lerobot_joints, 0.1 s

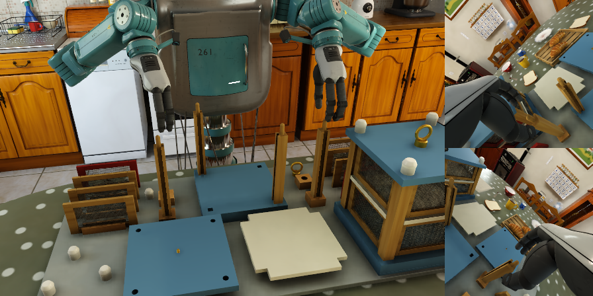R joints 71 39 -47 106 50 -90 40, 563 -192 276, 0 2 -100, 99 16 0, 54, tips 15 12 124, 21 81 125, 4 81 125. L joints 79 34 -58 99 47 -90 50, 588 168 274, 0 0 -100, -100 3 0, 54, tips 16 -12 124, 21 -81 125, 4 -81 126. Torso joints 298. Base. Camera 1289 -180 591, -87 14 -48, 17 98 -3
{"right_j1.pos": 70.6, "right_j2.pos": 38.9, "right_j3.pos": -46.7, "right_j4.pos": 105.7, "right_j5.pos": 49.8, "right_j6.pos": -90.3, "right_j7.pos": 39.6, "right_grip.pos": 56, "right_thumb_x.pos": 14.8, "right_thumb_y.pos": 11.9, "right_thumb_z.pos": 124.2, "right_index_x.pos": 20.8, "right_index_y.pos": 81.2, "right_index_z.pos": 125.5, "right_middle_x.pos": 3.5, "right_middle_y.pos": 80.8, "right_middle_z.pos": 124.7, "left_j1.pos": 79.1, "left_j2.pos": 34.3, "left_j3.pos": -58.1, "left_j4.pos": 99.0, "left_j5.pos": 47.0, "left_j6.pos": -90.0, "left_j7.pos": 49.9, "left_grip.pos": 57, "left_thumb_x.pos": 15.5, "left_thumb_y.pos": -11.6, "left_thumb_z.pos": 123.9, "left_index_x.pos": 21.2, "left_index_y.pos": -80.9, "left_index_z.pos": 125.2, "left_middle_x.pos": 4.0, "left_middle_y.pos": -81.3, "left_middle_z.pos": 125.6, "t1.pos": 298.4, "forward.pos": 0.0, "left.pos": 0.0, "turn_left.pos": 0.0}

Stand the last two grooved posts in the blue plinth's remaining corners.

{"right_j1.pos": 72.4, "right_j2.pos": 36.5, "right_j3.pos": -48.3, "right_j4.pos": 101.0, "right_j5.pos": 44.9, "right_j6.pos": -93.2, "right_j7.pos": 44.2, "right_grip.pos": 57, "right_thumb_x.pos": 14.9, "right_thumb_y.pos": 11.9, "right_thumb_z.pos": 124.3, "right_index_x.pos": 20.7, "right_index_y.pos": 81.1, "right_index_z.pos": 125.5, "right_middle_x.pos": 3.6, "right_middle_y.pos": 80.9, "right_middle_z.pos": 124.7, "left_j1.pos": 79.1, "left_j2.pos": 34.3, "left_j3.pos": -58.1, "left_j4.pos": 99.2, "left_j5.pos": 46.5, "left_j6.pos": -90.8, "left_j7.pos": 51.2, "left_grip.pos": 57, "left_thumb_x.pos": 15.6, "left_thumb_y.pos": -11.7, "left_thumb_z.pos": 123.9, "left_index_x.pos": 21.1, "left_index_y.pos": -81.0, "left_index_z.pos": 125.9, "left_middle_x.pos": 4.0, "left_middle_y.pos": -81.5, "left_middle_z.pos": 125.7, "t1.pos": 298.4, "forward.pos": 0.0, "left.pos": 0.0, "turn_left.pos": 0.0}
